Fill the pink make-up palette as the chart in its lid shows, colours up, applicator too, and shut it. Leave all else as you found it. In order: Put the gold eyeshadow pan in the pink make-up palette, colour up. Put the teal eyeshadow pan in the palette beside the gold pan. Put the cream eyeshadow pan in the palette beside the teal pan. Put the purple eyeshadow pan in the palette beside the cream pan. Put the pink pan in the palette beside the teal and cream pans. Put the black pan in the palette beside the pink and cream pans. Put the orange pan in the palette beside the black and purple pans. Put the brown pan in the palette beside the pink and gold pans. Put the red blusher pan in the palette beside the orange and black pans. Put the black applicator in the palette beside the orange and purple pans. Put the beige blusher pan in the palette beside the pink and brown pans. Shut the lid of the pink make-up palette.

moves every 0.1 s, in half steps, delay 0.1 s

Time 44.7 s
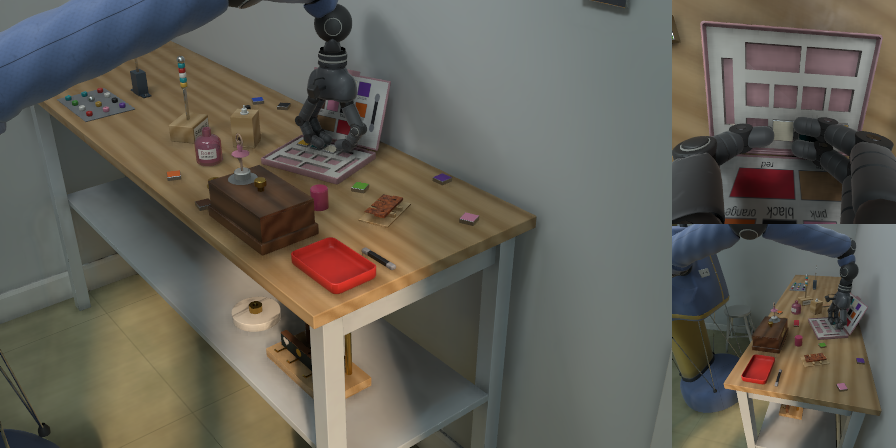C529 R494674648496600494417500556022t500477659i515521661m485521660e461558553

hold
R498492499t500498500i500503500m500503500
R498484499m500502500
R504474495504502495500i500502499
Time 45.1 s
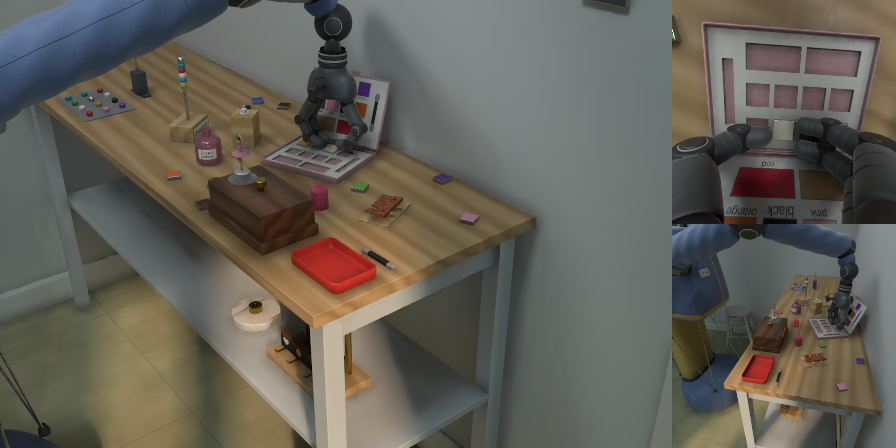C529 R494673647496600494417500556027t500474659i515524661m485524660e461557553

R515464486509502490500e505478462
R533460472514504481500
R550462458521504473500
R565472448527506466500
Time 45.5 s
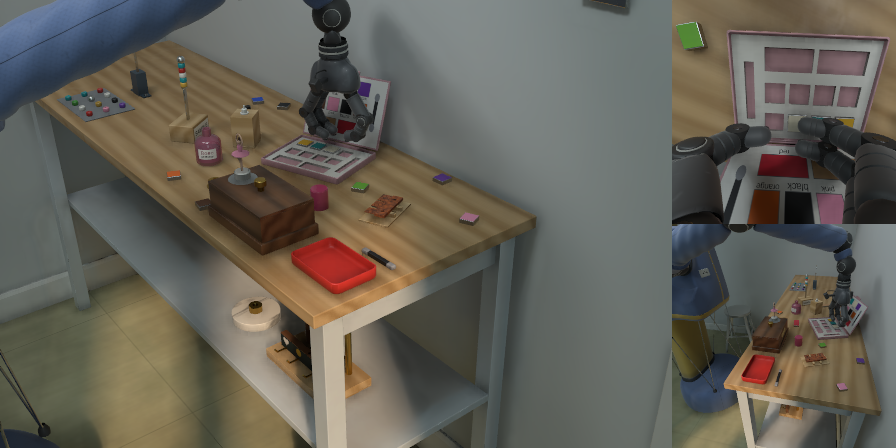C529 R499667644506600501419504558029t500473659i515525660m485525661e462552544

R578480440532508462500
R588488434535510465500e524520349
R596494428534510470500e518532353
R603500426527512485500e516548373
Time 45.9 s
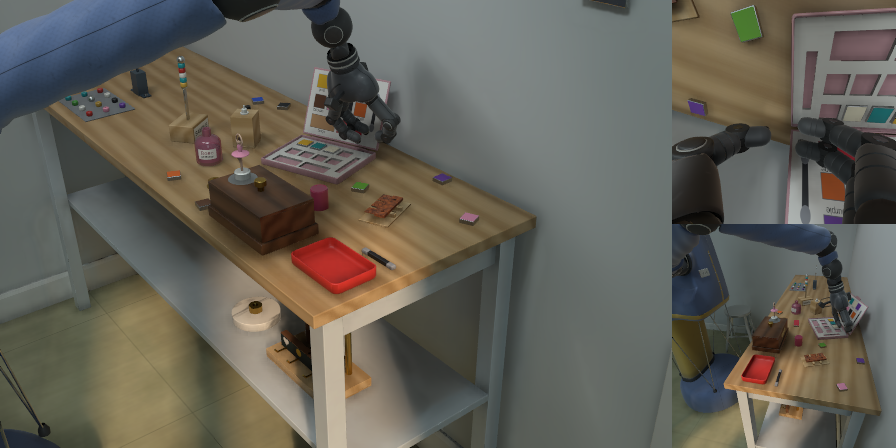C529 R517663631530593521424510564029t500473659i515525660m485525661e467552515

R609504426522514504500e514552404
R606510431516512517500e512548439
R591518439509512519500e511542470
R568520453504510516500e511536493
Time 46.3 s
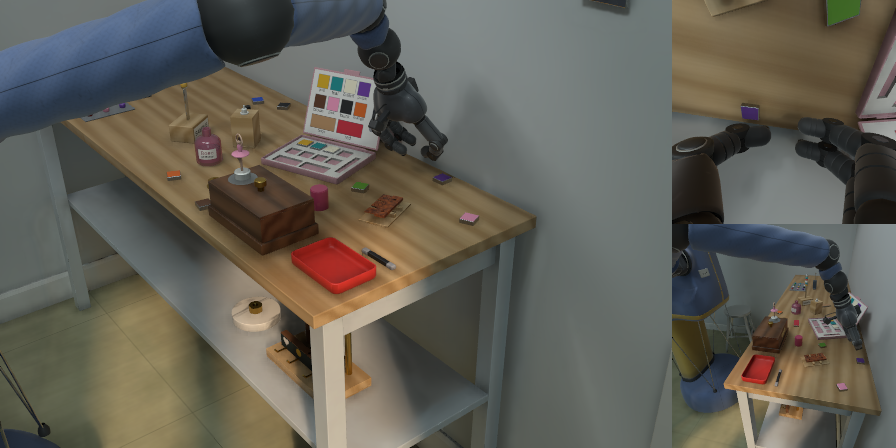C529 R539666617529591531430498572029t500473659i515525660m485525661e469561495

R546524470501508511500e509528505
R528520483500504506500
R513514491
R503506497
